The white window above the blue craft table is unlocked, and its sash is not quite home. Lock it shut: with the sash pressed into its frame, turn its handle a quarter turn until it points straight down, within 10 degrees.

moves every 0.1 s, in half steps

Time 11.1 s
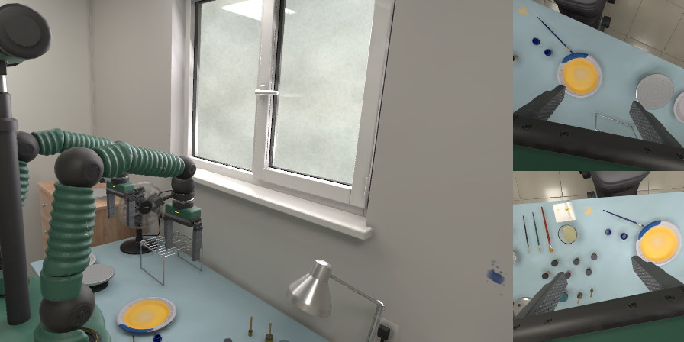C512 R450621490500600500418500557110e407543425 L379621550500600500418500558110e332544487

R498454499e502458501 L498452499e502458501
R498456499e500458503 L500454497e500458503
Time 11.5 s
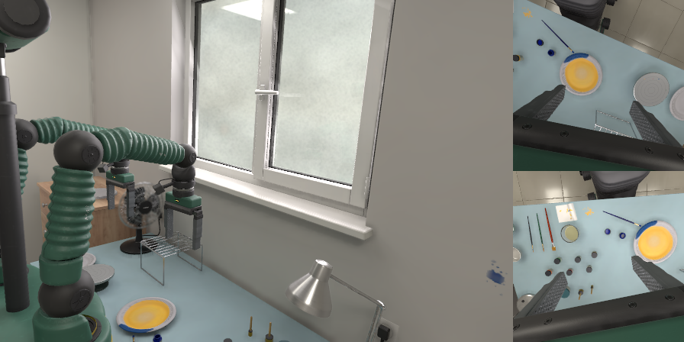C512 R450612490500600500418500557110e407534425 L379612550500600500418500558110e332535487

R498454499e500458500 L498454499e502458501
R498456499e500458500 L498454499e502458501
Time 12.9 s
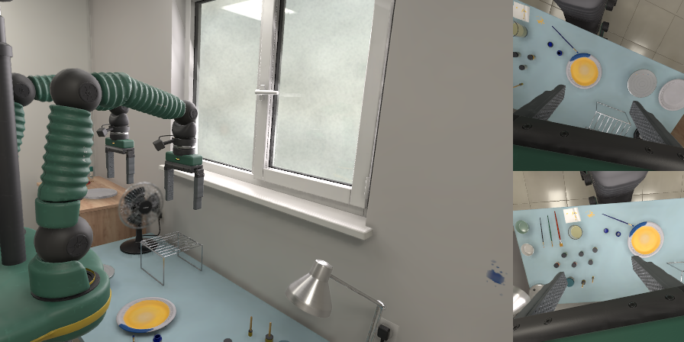C512 R450581490500600500418500558110e407503425 L379581550500600500418500557110e332504487

R498454499e502458501 L498454499e502458501
R498458499e500458503 L498458499e502458501
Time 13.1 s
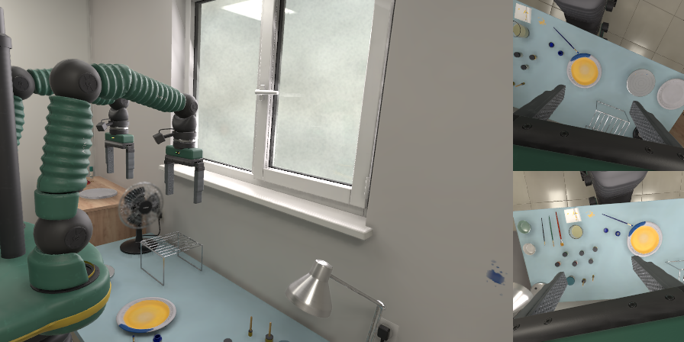C512 R450576490500600500418500558110e407498425 L379576550500600500418500557110e332500487

R498462499e500458503 L500464497e502458501
R498468499e500460503 L500470497e502460501
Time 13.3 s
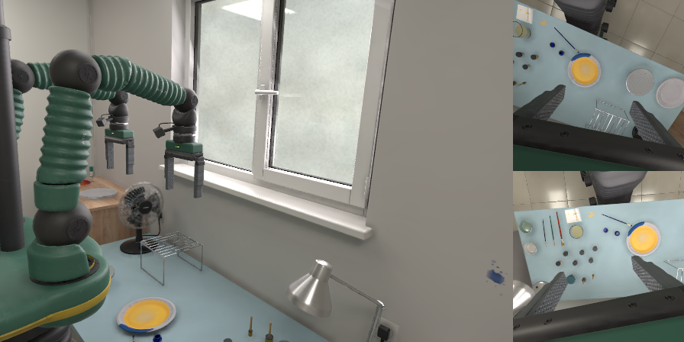C512 R450572490500600500418500557110e407494425 L379572550500600500418500558110e332495487

R498476496e502470501 L498476499e502470501
R498484496e502484501 L498482499e502484501
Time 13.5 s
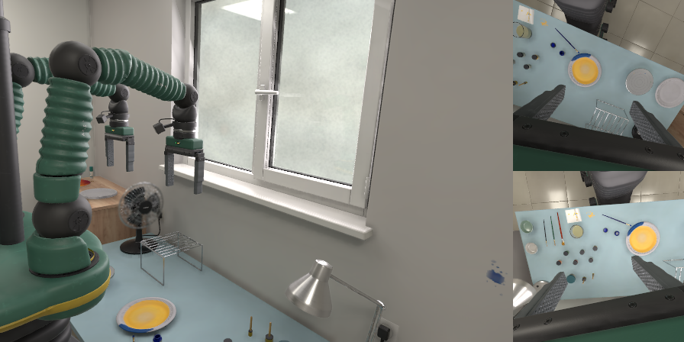C512 R450570490500600500418500557110e407490425 L379570550500600500418500558110e332492488

R500490497 Le500494500
hold
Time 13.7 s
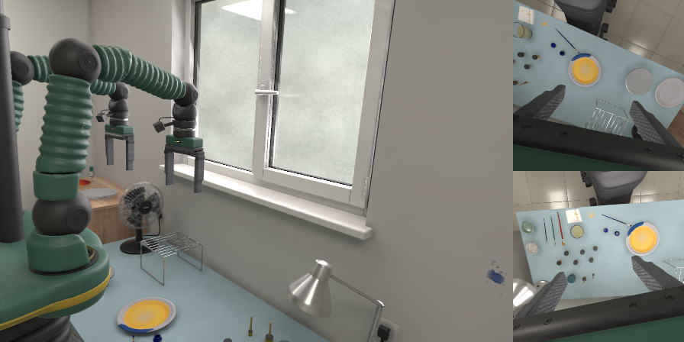C512 R450569490500600500418500557110e407489425 L379569550500600500418500558110e332491488

hold
hold
B500500496
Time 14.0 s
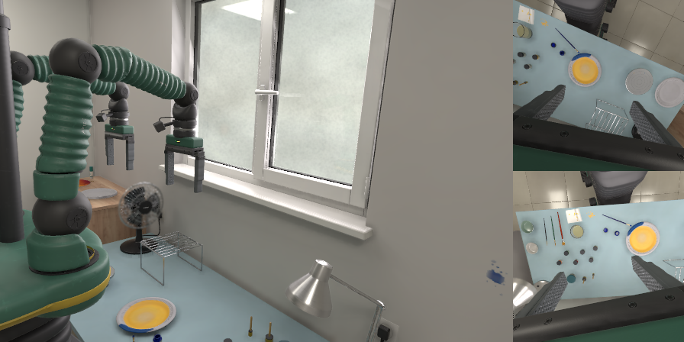C512 R450569490500600500418500557110e407489425 L379569550500600500418500558110e332491488

B501499487
B501498476
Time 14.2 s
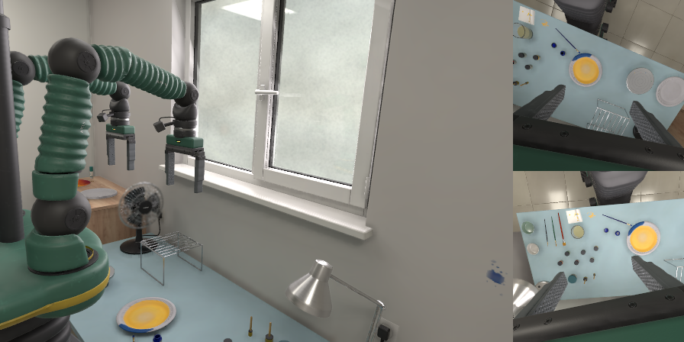C512 R451569488500600500419500559110e407489424 L381569550500600500419500559110e333491488

B501498465
B502497454
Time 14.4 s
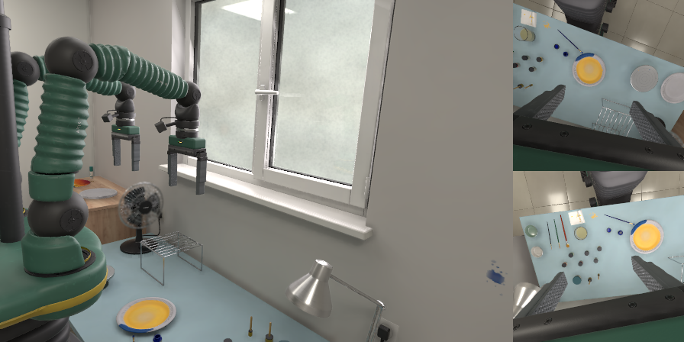C512 R454569484500600500422500563110e407489421 L387569548500600500422500563110e337491489

B502496445
B502495438
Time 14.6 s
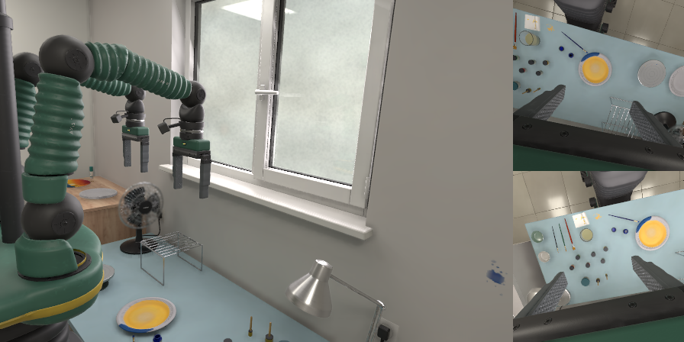C512 R459569475500600500428500569110e407489417 L398569545500600500428500569110e342491490

B503495432
L500494494 B503495427
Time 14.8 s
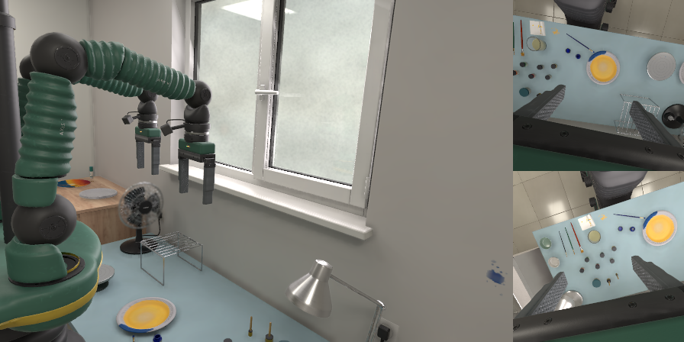C512 R464569463500600500436500576110e407489411 L410569539500600500436500576110e350491490

B503495424
R497496497 B503495423
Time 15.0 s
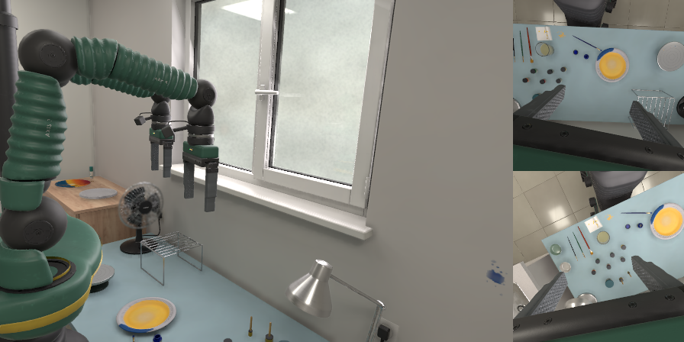C512 R468569450500600500445500584110e405489405 L424569531500600500445500584110e358491490

B503495425
B502495428
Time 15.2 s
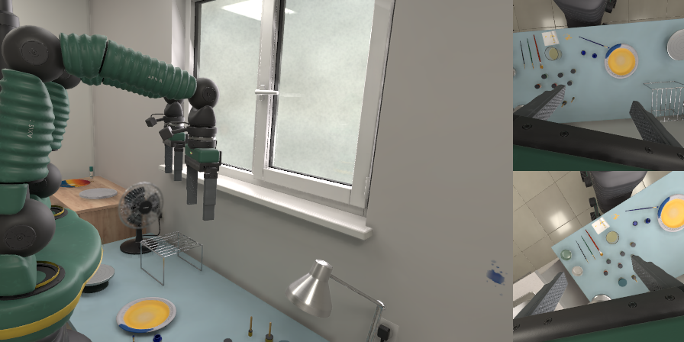C512 R471569436500600500455500589110e402489399 L437569522500600500455500589110e366491489

B502495432
B502496437
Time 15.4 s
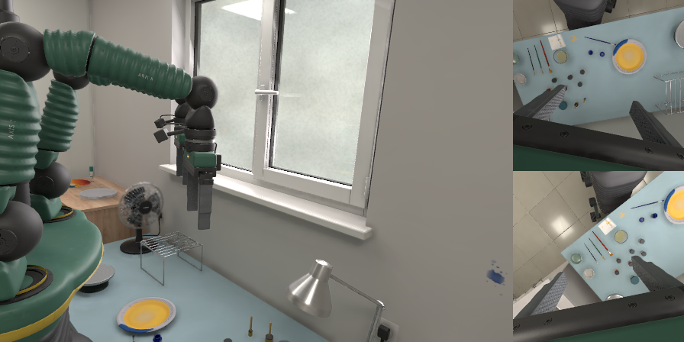C512 R472569423500600500465500594110e400489393 L447569512500600500465500594110e373491487

B502496445
B502497455
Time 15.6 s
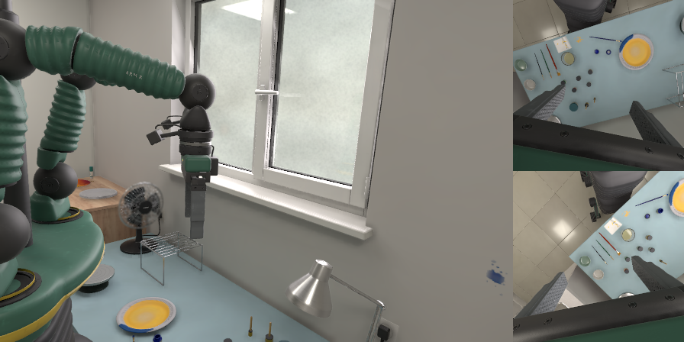C512 R471569412500600500473500596110e397489389 L454569503500600500473500596110e379491485

B502498465
B501499476
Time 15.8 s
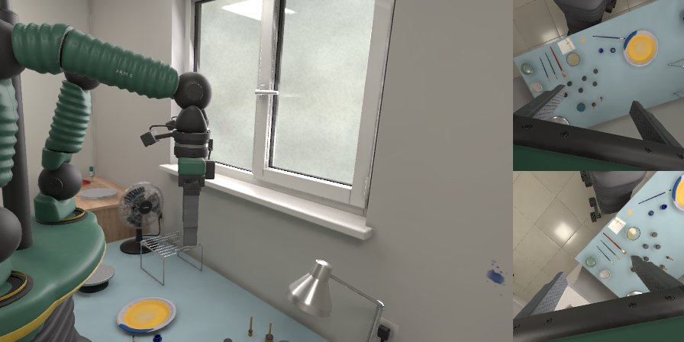C512 R471569405500600500479500598110e395489387 L459569497500600500479500598110e382491484

B500499487
hold
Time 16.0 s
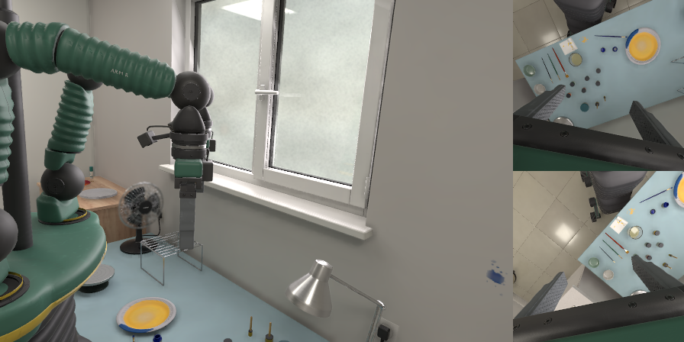C512 R470569403500600500481500598110e394489386 L461569495500600500481500598110e384491483

hold
hold
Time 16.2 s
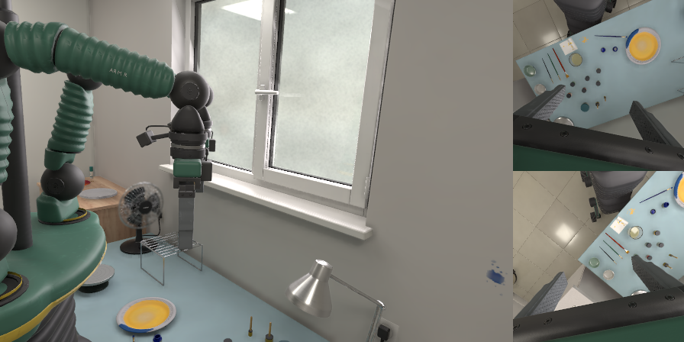C512 R470569403500600500481500598110e394489386 L460569495500600500481500598110e384491483

hold
hold
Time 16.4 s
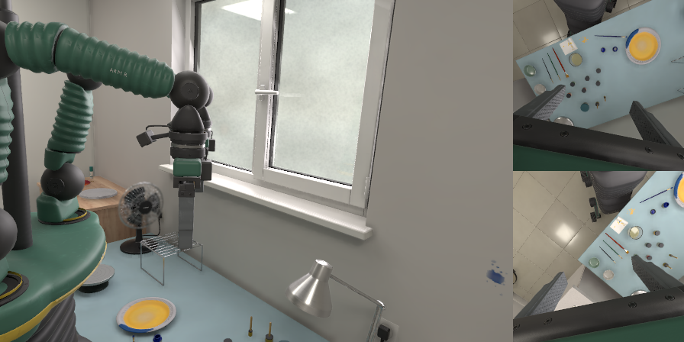C512 R470569403500600500481500598110e394489386 L460569496500600500481500598110e384491483

hold
hold
hold
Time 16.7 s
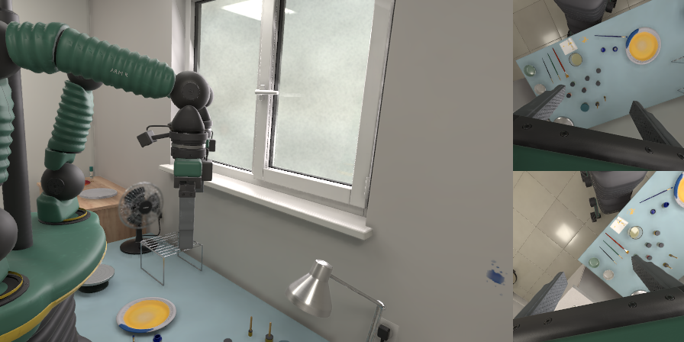C512 R470569403500600500481500598110e394489386 L460569495500600500481500598110e384491483

L498498520507498498460
L501498541514496499460
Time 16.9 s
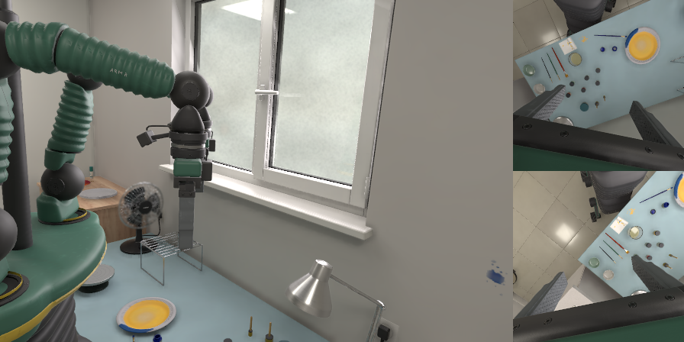C512 R470569403500600500481500598110e394489386 L460569496500600500481500598110e383491483

L503496569524492497460
L505492592532490496464
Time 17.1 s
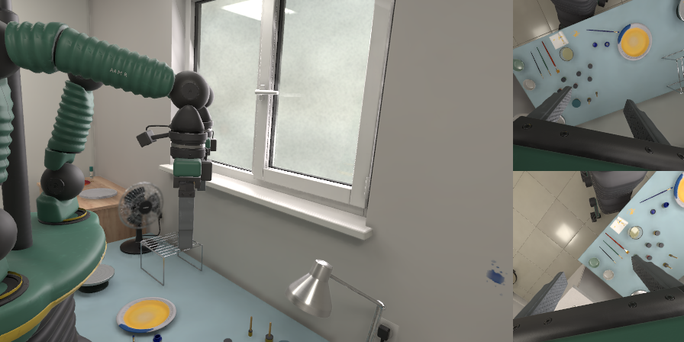C512 R470569403500600500481500598110e394489386 L461569504501600509478491597081e384491483

L507484613539488495500
L508476627545488494500
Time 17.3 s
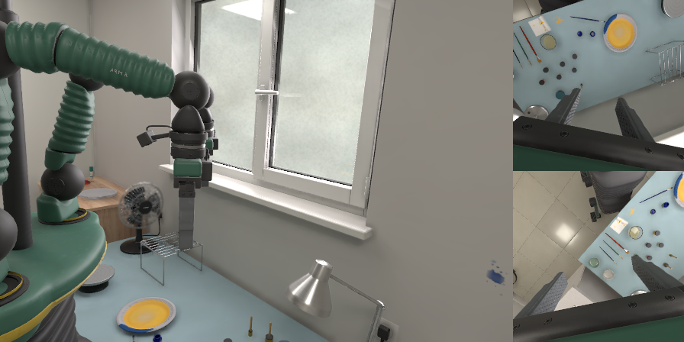C512 R470569403500600500481500598110e394489386 L462568515502597523474479594060e385491484

L507466631548488494500
L507458631549490493500
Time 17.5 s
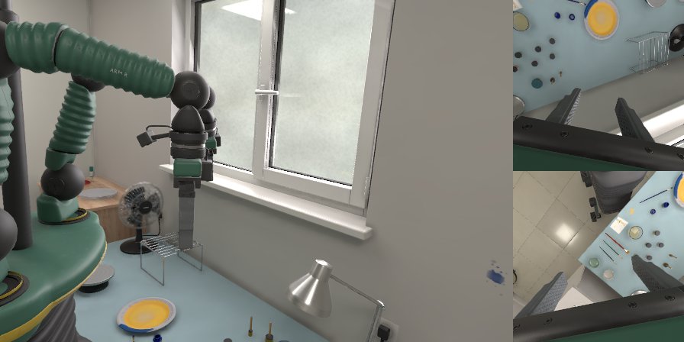C512 R470569403500600500481500598110e394489386 L463565529502592538469464588060e386491484

L508450627549492490500
L508440624549494490500
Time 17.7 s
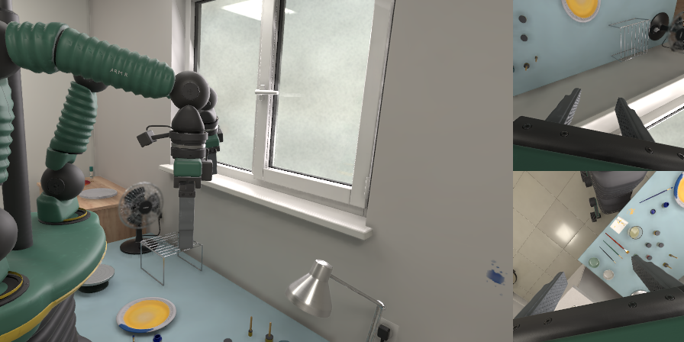C512 R470569403500600500481500598110e394489386 L464560542503585553465451580060e387492485

L509430620552496490500
L510424616552498490500
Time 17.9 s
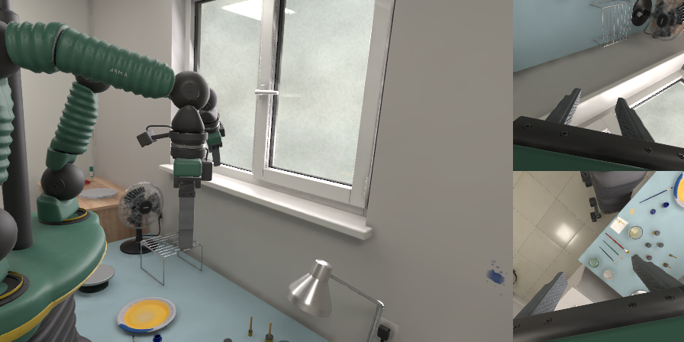C512 R470569403500600500481500598110e394489386 L466554555505574567462439570060e388492485

L514416608552502490500
L515406601553504491500
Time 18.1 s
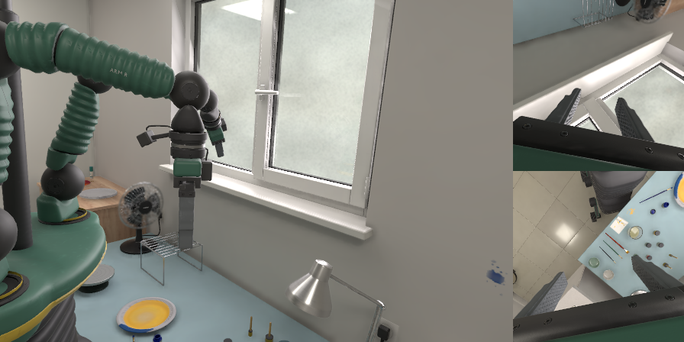C512 R470569403500600500481500598110e394489386 L467546567507561579460429558060e389492486

L519400591555508489500
L522396584556512491500
